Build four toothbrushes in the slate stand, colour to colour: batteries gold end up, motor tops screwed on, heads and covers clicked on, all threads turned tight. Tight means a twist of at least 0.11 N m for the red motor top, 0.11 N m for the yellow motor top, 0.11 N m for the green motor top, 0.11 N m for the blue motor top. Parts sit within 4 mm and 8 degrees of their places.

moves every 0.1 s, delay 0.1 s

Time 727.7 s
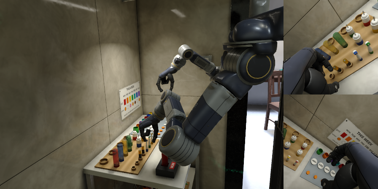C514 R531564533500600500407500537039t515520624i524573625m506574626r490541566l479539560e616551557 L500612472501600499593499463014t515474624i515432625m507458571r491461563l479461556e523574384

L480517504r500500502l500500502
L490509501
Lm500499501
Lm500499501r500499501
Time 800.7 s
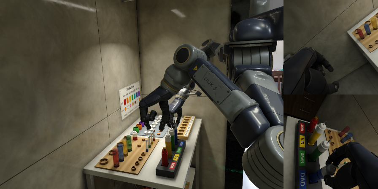C514 R538605499498600496417496444019t513530624i523564625m505564625r490543556l478542551e606514564 L507564399500600500593500463014t515473624i515433626m506456574r490460566l479461560e556553326

R501500501501509500500
R501500500501509500500
R500501500500509500500
R501501500500508500500
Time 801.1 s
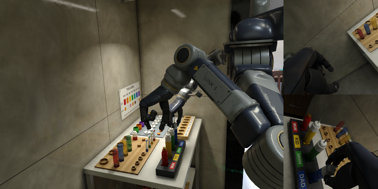C514 R537605499497600496411496454019t513530624i523564625m505564625r490543556l478542551e614525564 L507564399500600500593500463014t515473624i515433626m506456574r490460566l479461560e556553326

R502500501501508500500
R501500501501509500500
R501501500500509500500
R501501500500513500500
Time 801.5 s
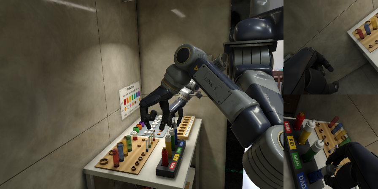C514 R537605500497600497406496467019t513530624i523564625m505564625r490543556l478542551e620535562 L507564399500600500593500463014t515473624i515433626m506456574r490460566l479461560e556553326

R502501499501525500500t504525491i498485495m501487495e513552479
R502501499501537500500
R501501499500546500500
R500501499500551500500
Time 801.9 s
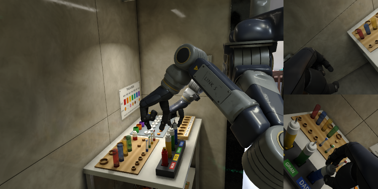C514 R538605499495600499402496519019t513530624i523564625m506564625r490543556l478542551e625564548 L507564399500600500593500463014t515473624i515433626m506456574r490460566l479461560e556553326

R501500499500538500500
R501500499501516499500
hold
R502500500500500500500
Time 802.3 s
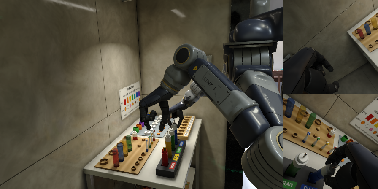C514 R537605499496600501414496551019t513530624i523564625m506564625r490543556l478542551e619577536 L506564398500600500593500463014t515473624i515433626m506456574r490460566l479461560e556553326

hold
Rt505525491
Rt503517495i498491497m500491497
R501501500500501500500t501504499i500498499m500498499
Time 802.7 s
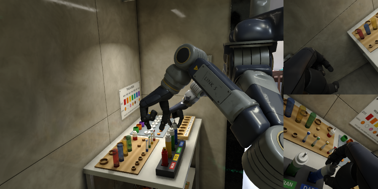C514 R538605499496600501414496551019t513530624i523564625m506564625r490543556l478542551e619577536 L507564399500600500593500463014t515473624i515433626m506456574r490460566l479461560e556553326

R501500500t500499500i500501500m500501500
R501500500500500500500t500498500i500502500m500502500
R501500500500496499500t500497500i500503500m500503500
R500500500500485497500t500495500i500505500m500506500r500500501l500500501e503484517
